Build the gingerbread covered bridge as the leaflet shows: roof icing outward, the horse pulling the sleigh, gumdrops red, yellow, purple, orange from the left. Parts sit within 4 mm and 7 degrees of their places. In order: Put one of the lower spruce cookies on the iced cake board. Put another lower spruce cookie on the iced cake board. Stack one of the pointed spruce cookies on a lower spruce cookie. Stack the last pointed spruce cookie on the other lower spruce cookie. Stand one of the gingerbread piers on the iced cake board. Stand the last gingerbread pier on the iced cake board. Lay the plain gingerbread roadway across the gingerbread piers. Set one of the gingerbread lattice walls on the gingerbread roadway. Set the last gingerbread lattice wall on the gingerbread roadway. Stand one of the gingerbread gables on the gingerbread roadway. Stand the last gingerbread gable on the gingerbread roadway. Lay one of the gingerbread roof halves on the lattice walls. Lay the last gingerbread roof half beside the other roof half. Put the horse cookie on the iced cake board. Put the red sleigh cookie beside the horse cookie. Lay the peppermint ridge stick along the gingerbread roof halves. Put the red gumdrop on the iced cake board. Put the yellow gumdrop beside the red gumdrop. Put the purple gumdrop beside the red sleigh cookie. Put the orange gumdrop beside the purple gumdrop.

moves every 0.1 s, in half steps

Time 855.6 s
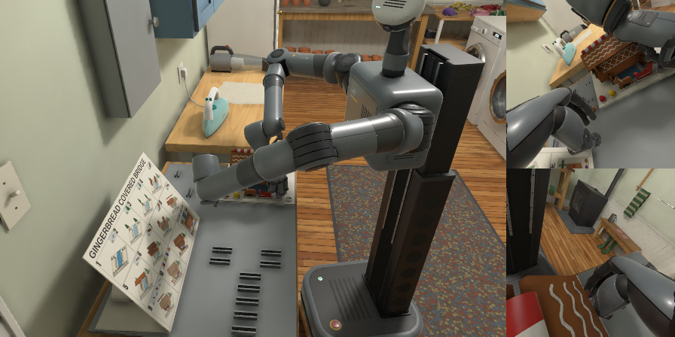C534 R519699507507599509546505412010t517534623i525560624m506559625r486542557e528615603 L465688484499600501514501401024t517474624i525433625m506433625r487460566e534598417

R503506506i500499499
Rt500505499m500497499r500500502
R503502499t500506499
hold
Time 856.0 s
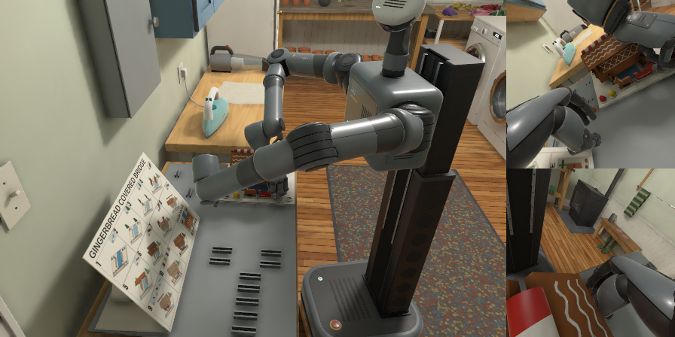C534 R519700507506599509546505412010t517533624i525560624m506560625r487542559e528615603 L465688484499600501514501401024t517474624i525433625m506433625r487460566e534598417

R502506501
R502510501500502500500
R502512501
R502512501500500500500
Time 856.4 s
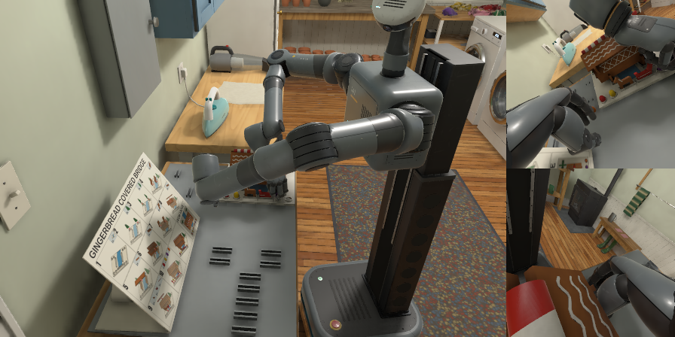C534 R519701508507599508546504411010t517534624i525560624m506560625r487542559e528616603 L465688484499600501514501401024t517474624i525433625m506433625r487460566e534598417

R502510501
R503510499
hold
R504498500 L504500500
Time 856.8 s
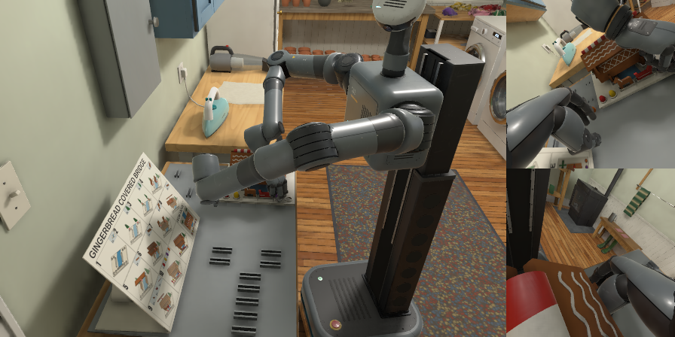C534 R519702507507599508546504411009t517534624i525560624m506560625r487542559e528617603 L465688484499600501514501401024t517474624i525433625m506433625r487460566e534598417

hold
hold
hold
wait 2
R502502501t500503499i500499500m500498499 L500506516502498501500
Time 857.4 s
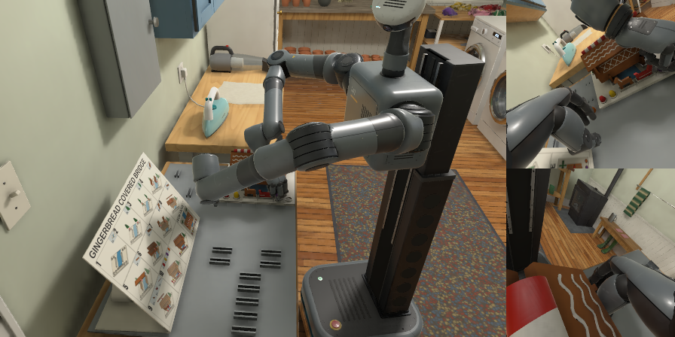C534 R519702507507599508546504411010t517534624i525560624m506560625r487542559e528617603 L465688484499600501514501401024t517474624i525433625m506433625r487460566e534598417

Rt500501500i500499500m500499500 L496514537
Rt500499500i500501500m500501500 L488522560504496500500
Rt500498500i500502500m500502500 L483528577506496501500
Rt500498500i500503500m500502500 L483532582506496501500
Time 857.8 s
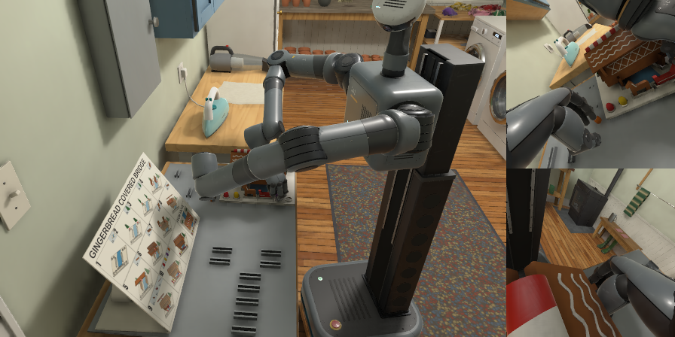C534 R519702508507599508546504411013t516532624i525561624m506561625r487542559e528617603 L461693498499600505517505402024t517474624i525433625m506433625r487460566e530604425

Rt500497500i500503500m500503500 L487530575505494503500
R503500499t500497500i500503500m500503500r500499503 L493528551505496503500
Ri500501501r500499505 L498526524
Rr500498506 L503518506
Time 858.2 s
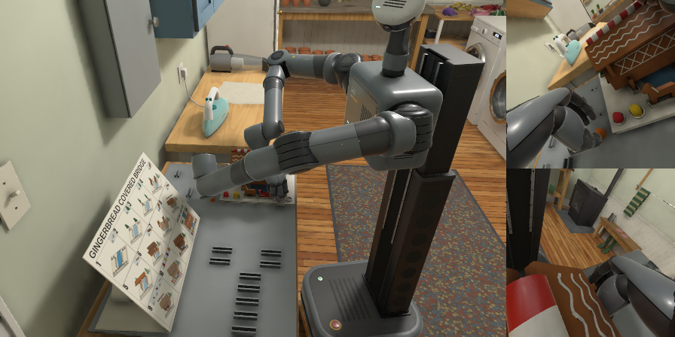C534 R519702508507599508546504411019t516529624i525564624m506564625r487541562e528617603 L459698508498600508519508402024t517474624i525433625m506433625r487460566e528612434

hold
Rr500499503 L505502498
R504500500
R504484493i500501500
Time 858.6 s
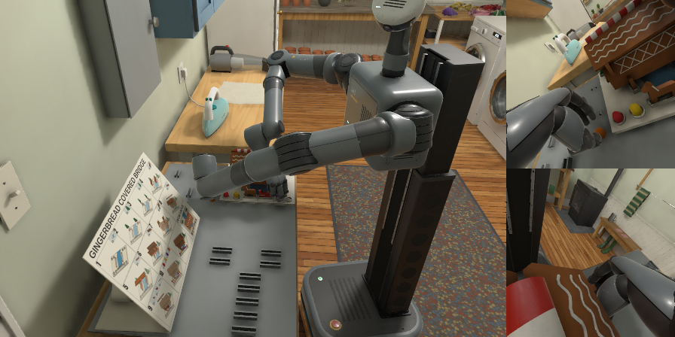C534 R519702507507599508546504411019t516529624i525564625m506565625r487540566e528617603 L458699508498600508519508402024t517474624i525433625m506433625r487460566e528613434

R501468485
R500462475
R500456470
R502436480
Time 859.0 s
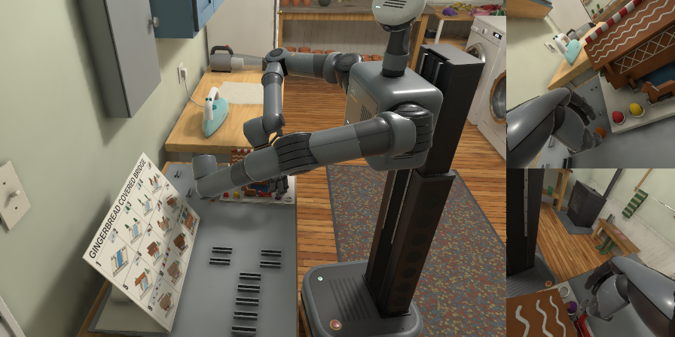C534 R518691502507599508546504411019t516529624i525565625m506565625r487540566e526614601 L458699508498600508519508402024t517474624i525433625m506433625r487460566e528613434

R501416498e497464501
R490406522500504500500e511454517 Le499522518
R479406543499508502500e528454533
R463426569496514503500e542462543
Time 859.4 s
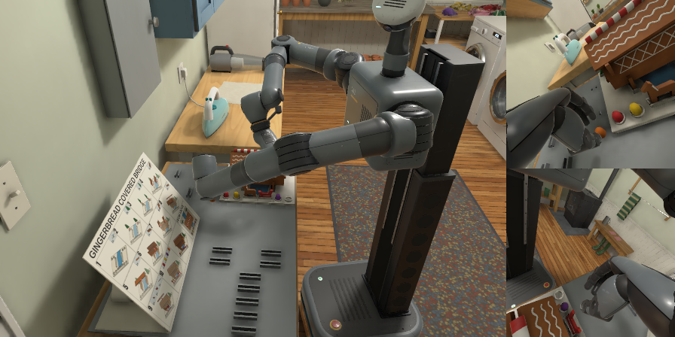C534 R514671508505600507542504409019t516529624i525565625m506565625r487540566e530603606 L458699508498600508519508402024t517474624i525433625m506433625r487460566e528613434

R451450587496518503500
R445464598498518504500
R443470601498518504500
R444472599496520503500
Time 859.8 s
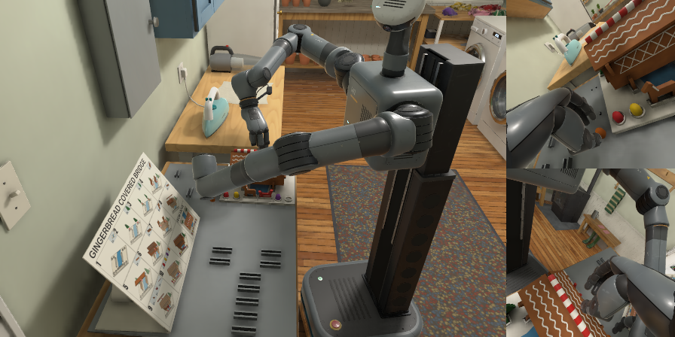C534 R502663529504600503529502404019t516529624i525565625m506565625r487540566e545596618 L458699508498600508519508402024t517474624i525433625m506433625r487460566e528613434

R445472598495520504500
R448472592497518505500
R453474583498516504500
R463482564499512502500
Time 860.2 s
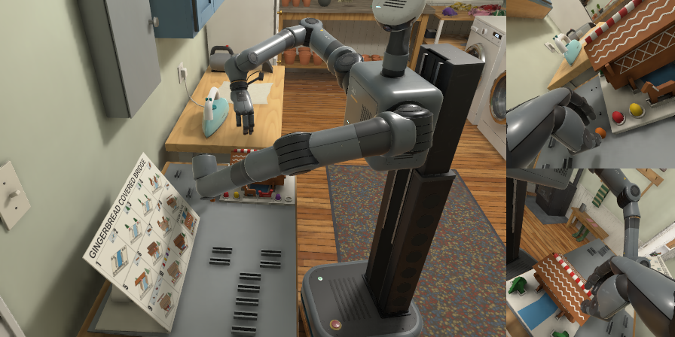C534 R490657548501600500515500401019t516529624i525565625m506565625r487540566e557592623 L458699508497600508519508402024t517474624i525433625m506433625r487460566e528613434

R477490542499508502500
R491494520
R499498506502502501500
hold
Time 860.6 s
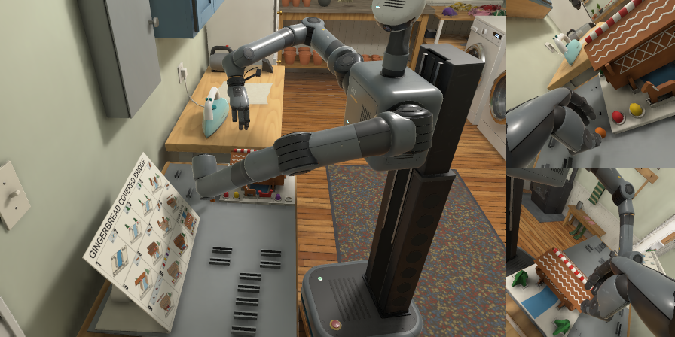C534 R488656552501600500513500401019t516529624i525565625m506565625r487540566e558591624 L458699508498600508519508402024t517474624i525433625m506433625r487460566e528613434

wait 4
R504502500
hold
R504500502
R504500502
hold
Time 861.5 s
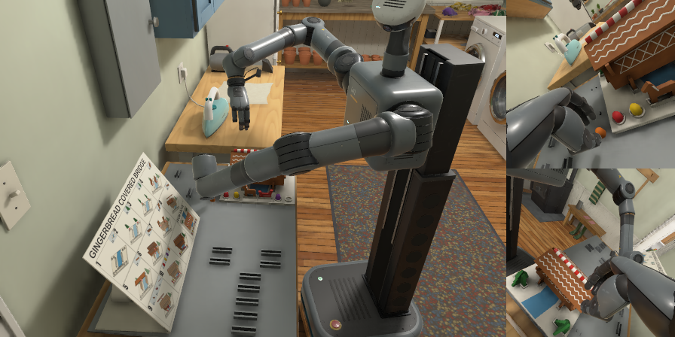C534 R488656552501600500513500401019t516529624i525565625m506565625r487540566e558591624 L458699508498600508519508402024t517474624i525433625m506433625r487460566e528613434

L506506497500498500500
L509516496
L509524496
L506526497
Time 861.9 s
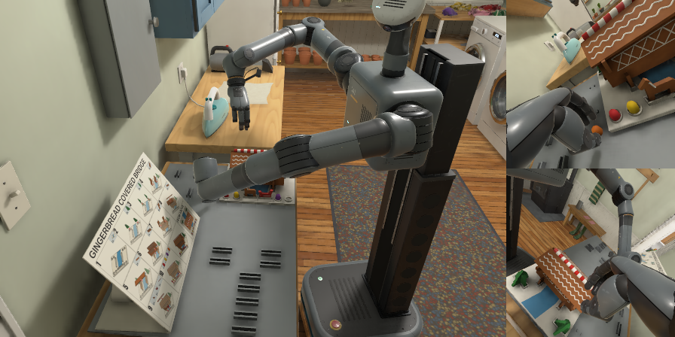C534 R488656552501600500513500401019t516529624i525565625m506565625r487540566e558591624 L459702507498600508519508402024t517474624i525433625m506433625r487460566e528615434

L505522498t500494500i500505500m500506500
L505512498
L505504498i500505500m500506500
Lt500496500i500505500m500505500
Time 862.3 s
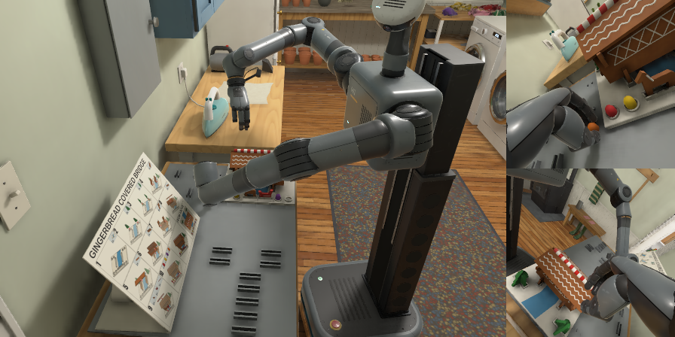C534 R488656552501600500513500401019t516529624i525565625m506565625r487540566e558591624 L459705507498600508519508402014t517469624i525438625m506438625r487460566e528617434

Lt500499500i500501500m500502499
Lt501495498i500501499m500502498r500500499
Lr500500497
Lt500493498i500503499m500504499
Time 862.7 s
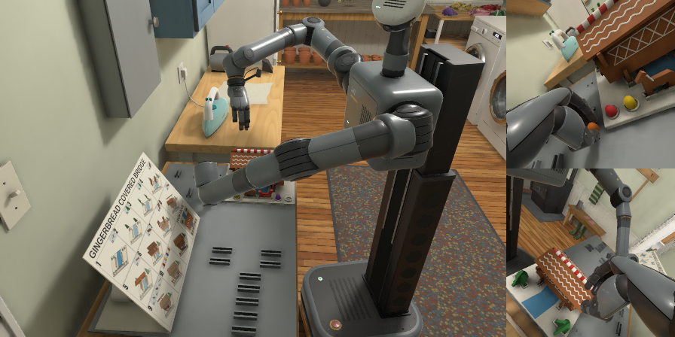C534 R488656552501600500513500401019t516529624i525565625m506565625r487540566e558591624 L459705507498600508519508402012t517467623i525439624m506439624r487460565e528617435

Lr500500497
Lt500495499r500500497
Lt500494499
Lr500500497
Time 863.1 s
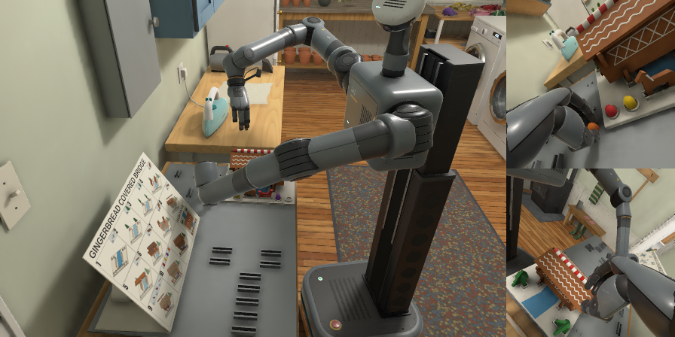C534 R488656552501600500513500401019t516529624i525565625m506565625r487540566e558591624 L459705507498600508519508402011t517467623i525439624m506440625r487460561e528617434

Lr500499498
L505490498r500499498
L505470498i500503499
L513444498t501493498r500499498
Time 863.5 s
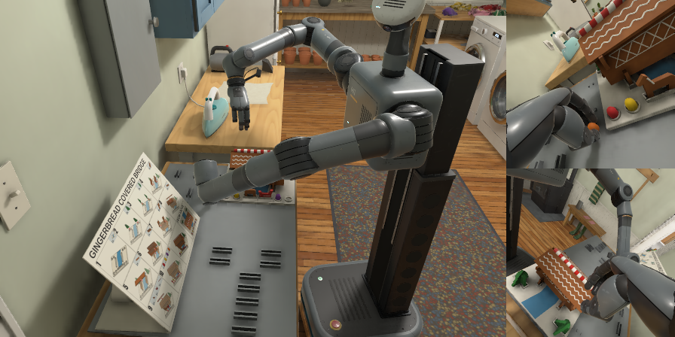C534 R488656552501600500513500401019t516529624i525565625m506565625r487540566e558591624 L459702507497600508520508402011t517467623i525439624m506440625r487459559e528615434

L522422496m500504498
L547418493
L581434489498502499500i500504499
L608456486498504499500t500493498
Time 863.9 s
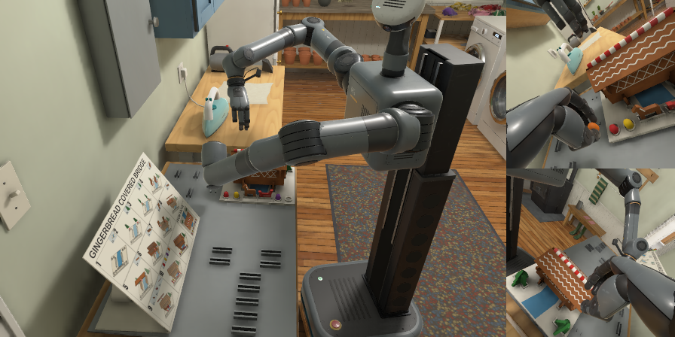C534 R488656552501600500513500401019t516529624i525565625m506565625r487540566e558591624 L469686506497600508519508402010t517467623i525439624m506440624r487458557e531599424

L620476485501506498500r500499499
L624486485501506498500
L621486486498506499500
L621486486
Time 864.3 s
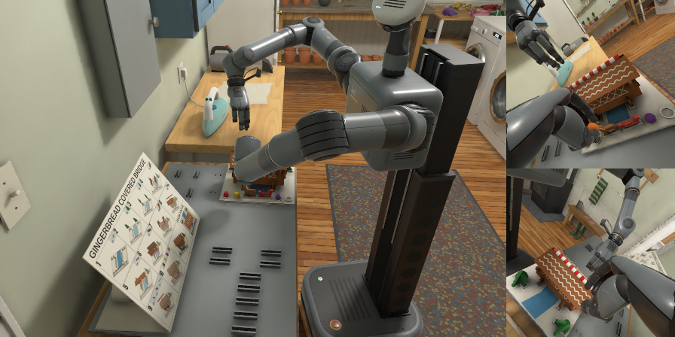C534 R488656552501600500513500401019t516529624i525565625m506565625r487540566e558591624 L495681503497600508515508402010t517467623i525440624m506440624r486457556e539588412

L623486487499504497500
L620494488499506497500
L611506488498506499500
L587530490500504500500
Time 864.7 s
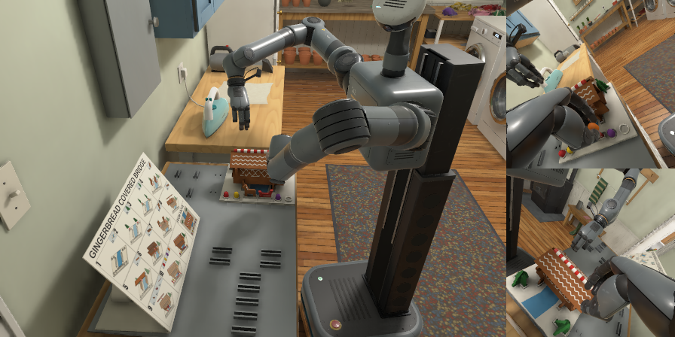C534 R488656552501600500513500401019t516529624i525565625m506565625r487540566e558591624 L520679501497600508512508401010t517467623i525440624m506440624r486457556e546580407

L552560496
L525576504499502497500
L509572512
L505558521
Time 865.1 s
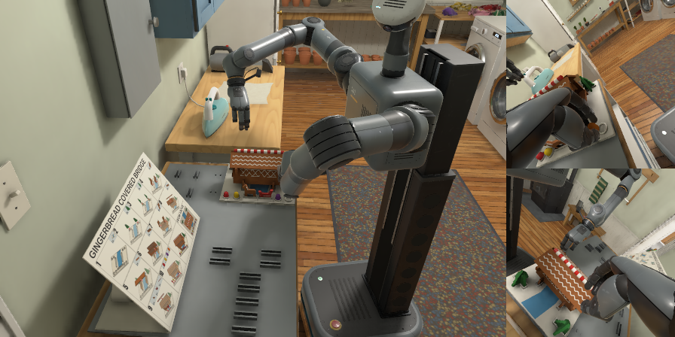C534 R488656552501600500513500401019t516529624i525565625m506565625r487540566e558591624 L527692501498600508511508401010t517467623i525440624m506440624r486457556e541591408

L505542525
L505524521
L503510511
hold
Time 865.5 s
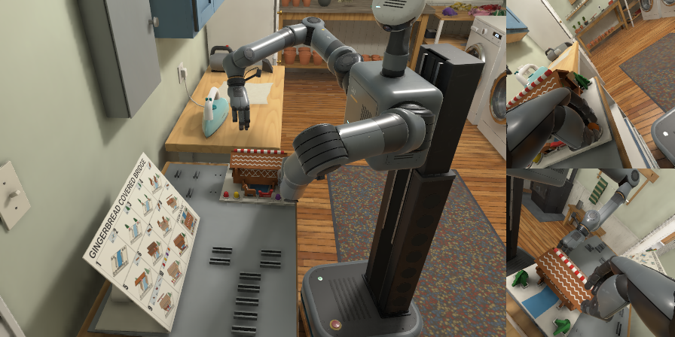C534 R488656552501600500513500401019t516529624i525565625m506565625r487540566e558591624 L527700506498600507511508401010t517467623i525440624m506440624r486457556e537597412

hold
L503502499502500501500
L502504501
L499508502504502502500
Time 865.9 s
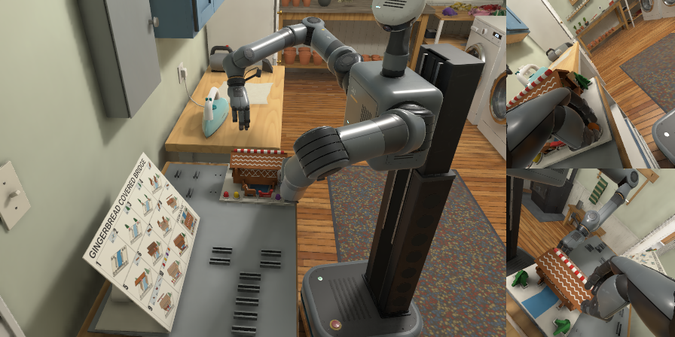C534 R488656552501600500513500401019t516529624i525565625m506565625r487540566e558591624 L527700506498600508511508401010t517467623i525440624m506440624r486457556e538598411

L500510504
L501510503
L504510502502500501500
L504510502
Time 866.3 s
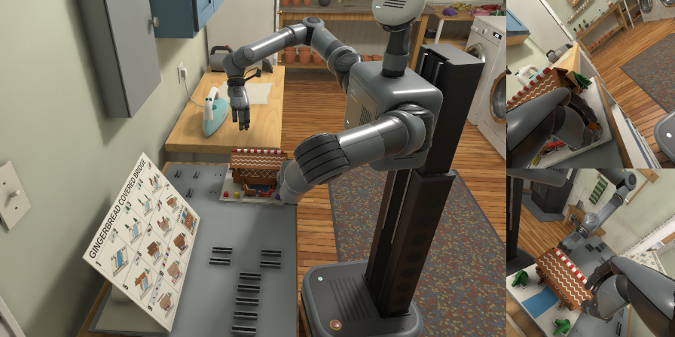C534 R488656552501600500513500401019t516529624i525565625m506565625r487540566e558591624 L527702506498599510510510401010t517467623i525440624m506440624r486457556e538602409

hold
L502504501
R504502500 L502500501
hold
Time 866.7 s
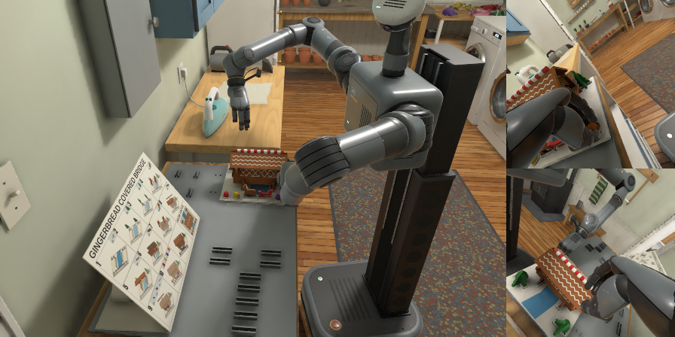C534 R488656552501600500513500401019t516529624i525565625m506565625r487540566e558591624 L527702506497599510510510401010t517467623i525440624m506441624r486457556e538602409

hold
hold
R502500501
hold
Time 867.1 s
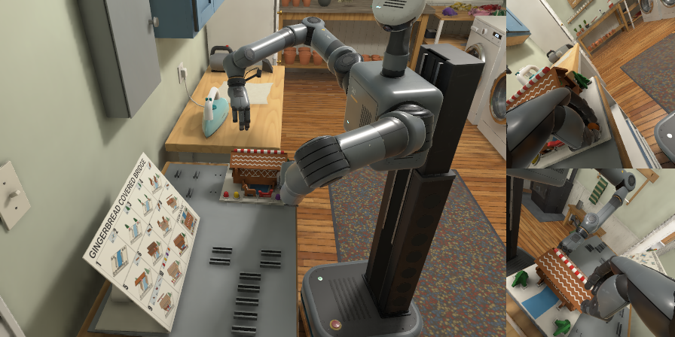C534 R488656552501600500513500401019t516529624i525565625m506565625r487540566e558591624 L527702506497599510510510401010t517467623i525440624m506440624r486457556e538602409

R504494500 Lt500496499i500501500m500502500
R504482500 Lt499500500i500501500m500501500
R504468500t500496500i500504500m500504500 Lt500501500i500499500m500499500
R504456500t500494500i500505500m500505500 Lt500502500i500498500m500498500
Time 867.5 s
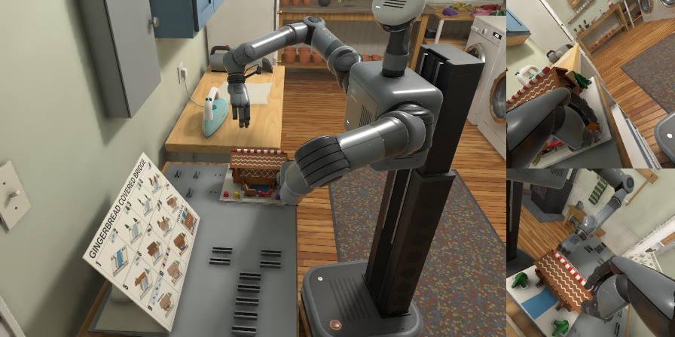C534 R488652552500600500513500401021t516528624i525566625m506565625r487540566e559591624 L527702506497599510510510401012t516469624i525439624m506440625r486457556e538602409

R504454500 Lt500502500i500497500m500497500
R504462502
R504478502 Lm500498500r500501502
Li500499500r500501505
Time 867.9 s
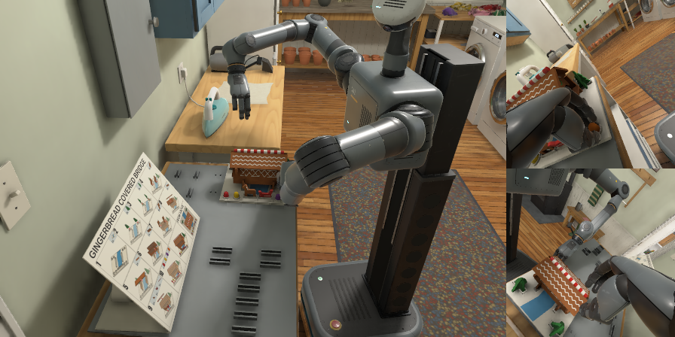C534 R488644552500600500513500401030t516523624i526570625m506569625r487540566e560589624 L527702506497599510510510401017t516470624i525437624m506437625r486457557e538602409

R503498499 Lm500499500r500501505
Li500499500r500501505
Lr500501505
Lr500501504
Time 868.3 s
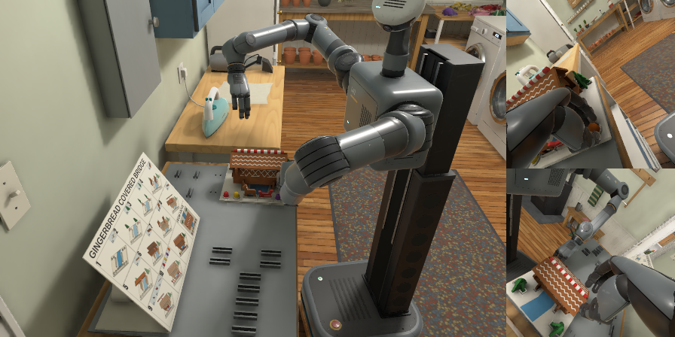C534 R488644552501600500513500401030t516523624i526570625m506569625r487540566e560589624 L527702506497599510510510401018t516470624i525436624m506436625r487459563e538602409

L504492497r500501503
L503478490
L502468480
L502466471
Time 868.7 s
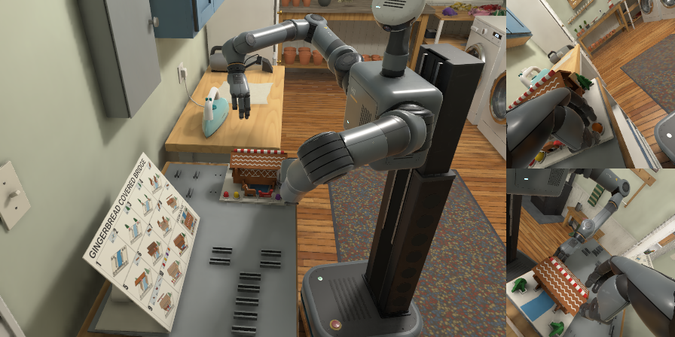C534 R488644552501600500513500401030t516523624i526570625m506569625r487540566e560589624 L526699504497599510510511401018t516470624i525436624m506436625r487460566e540598407

L500468459t500506500i500495500m500495500
L498472449m500494500
L498480433
L495490413i500498500
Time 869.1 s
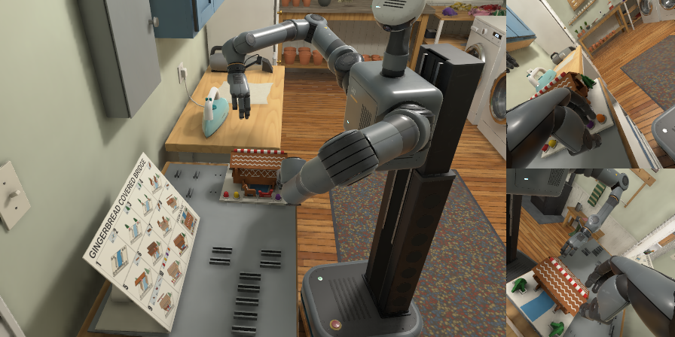C534 R488644552501600500513500401030t516523624i526570625m506569625r487540566e560589624 L526691492497599510510511401028t516476624i526431624m506431625r487460566e551593397

L495494404
L495496409
L497498426
L496500448
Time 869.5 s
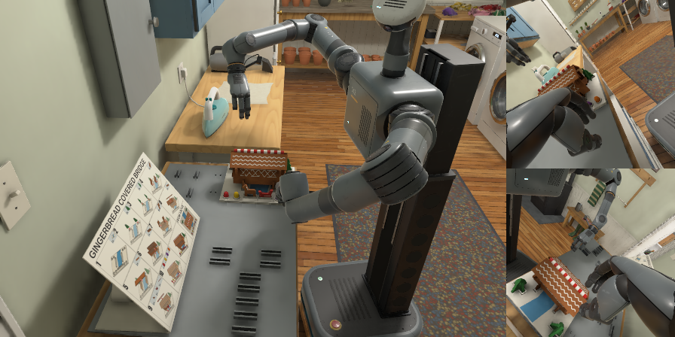C534 R488644551501600500513500401030t516523624i526570625m506569625r487540566e560589624 L525690473497599510510511401030t516476624i526430624m506430625r487460566e568593385

R503502504 L498500470
L502502488
hold
hold
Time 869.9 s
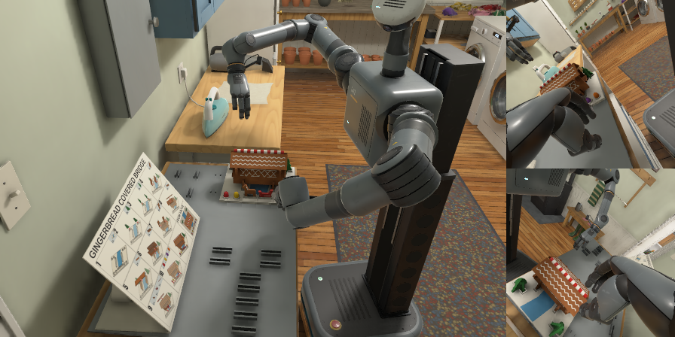C534 R488644552501600500513500401030t516523624i526570625m506569625r487540566e560589624 L524690469497599510510510401030t516476624i526430624m506430625r487460566e571593384

hold
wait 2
L502502501
hold
hold
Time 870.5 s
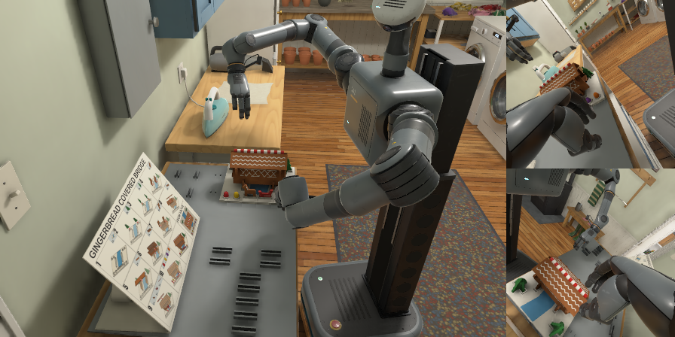C534 R488644552501600500513500401030t516523624i526570625m506569625r487540566e560589624 L524690469497599510510510401030t516476624i526430624m506430625r487460566e570593384

hold
L499506515502482496500
L494510528504464493500
L492514539506452489500
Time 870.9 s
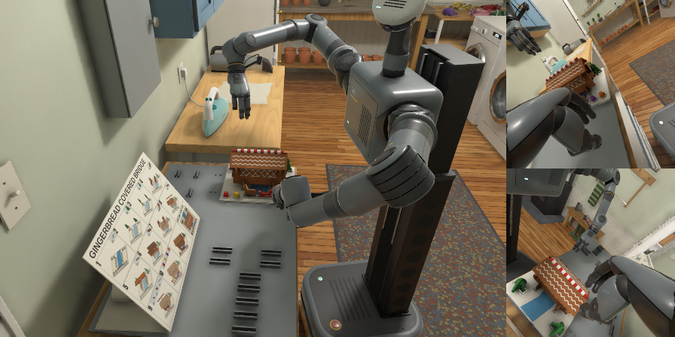C534 R488644552501600500513500401030t516523624i526570625m506569625r487540566e560589624 L523691473499599512528512405030t516476624i526430624m506430625r487460566e569594385

L490514547507442488500
L488514551507438488500
L489516549507438488500
L491516550507438488500
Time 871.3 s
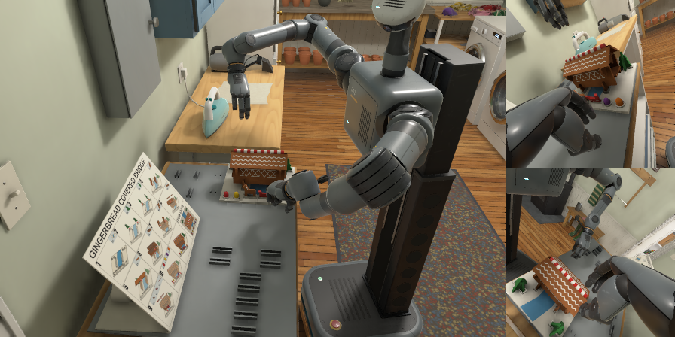C534 R488644552501600500513500401030t516523624i526570625m506569625r487540566e560589624 L519695484503598518569511428030t516476624i526430624m506430625r487460566e561598388

L491516550507438488500e443536533
L489516549508438489500e441540541
L489514549507440490500
L493514542505448491500
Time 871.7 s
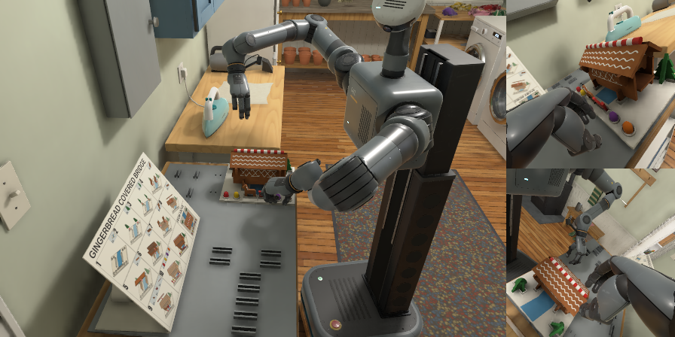C534 R488644552501600500513500401030t516523624i526570625m506569625r487540566e560589624 L516697494502597525594507466030t516476624i526430624m506430625r487460566e550606396

L496510532504460493500
L499506518502478496500
hold
hold
hold
